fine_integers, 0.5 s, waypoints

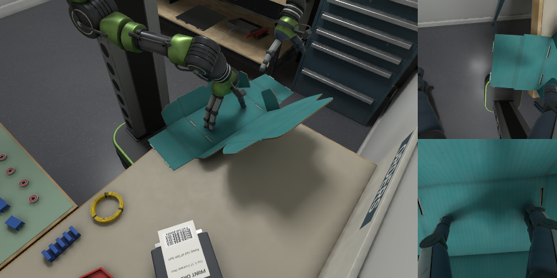R 496 -20 838, 18 -2 -98, -4 -100 2, 126, tips 0 -75 146, 12 74 147, -12 74 147. L 476 265 894, 17 -6 -98, -5 -100 5, 126, tips 0 101 128, 12 -102 129, -12 -102 129. Base. Camera 885 -462 1447, -45 43 -78, 67 74 2
49566,-1956,83753,31064,-547,2834,12610,0,-7500,14558,1151,7418,14670,-1152,7420,14679,47632,26489,89356,30778,-782,2594,12610,0,10110,12813,1151,-10201,12888,-1152,-10201,12888,0,0,0

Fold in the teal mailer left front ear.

49259,-2029,83003,31106,-516,2720,11747,0,-6766,14836,1152,7333,14697,-1152,5608,15236,50926,36609,80838,29761,-990,4411,12610,0,10336,12690,1152,-10228,12865,-1152,-10228,12865,7,-20,-4
